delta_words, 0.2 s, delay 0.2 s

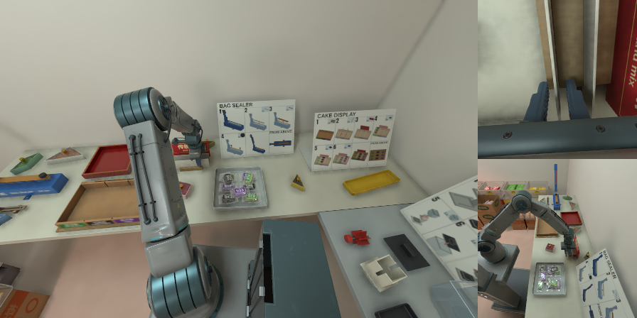R -206 672 632, 1 100 4, -10 -4 99, 22. Base. Head -86 46. Camera 723, 0 72 70, 100 0 0

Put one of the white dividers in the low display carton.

R right 1 tipaway 0 close 22 B500500500
